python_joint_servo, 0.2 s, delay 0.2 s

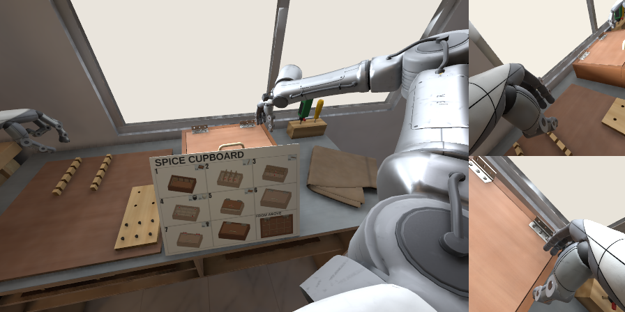R joints 89 87 -106 101 79 -42 46, 664 -506 160, -13 1 -99, 99 -10 -13, 70, tips 12 8 134, 25 94 136, 7 94 135, -11 94 131. L joints 59 44 -23 84 84 -74 -7, 763 192 261, 0 -29 -96, -66 71 -22, 24, tips 15 -30 134, 26 -70 135, 6 -70 136, -11 -44 71. Torso joints 685. Base. Head -30 41. Camera 129 -43 591, 65 -38 -66, -50 -87 0
right.servo_j([1.556, 1.514, -1.845, 1.755, 1.384, -0.731, 0.806])
right.gripper.move(0.070)
right.move_thumb(0.012, 0.008, 0.134)
right.move_index(0.025, 0.094, 0.136)
right.move_middle(0.007, 0.094, 0.135)
right.move_ring(-0.011, 0.094, 0.131)
left.servo_j([1.033, 0.772, -0.404, 1.475, 1.472, -1.298, -0.118])
left.gripper.move(0.024)
left.move_thumb(0.015, -0.030, 0.134)
left.move_index(0.026, -0.070, 0.135)
left.move_middle(0.006, -0.070, 0.136)
left.move_ring(-0.011, -0.044, 0.071)
torso.move(0.685)
base.move(0.000, 0.000, 0.000)
head.move(-0.525, 0.717)

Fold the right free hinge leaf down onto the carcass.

right.servo_j([1.520, 1.463, -1.843, 1.685, 1.393, -0.697, 0.789])
right.gripper.move(0.069)
right.move_thumb(0.012, 0.008, 0.133)
right.move_index(0.025, 0.093, 0.136)
right.move_middle(0.007, 0.093, 0.135)
left.servo_j([1.034, 0.771, -0.405, 1.473, 1.472, -1.298, -0.119])
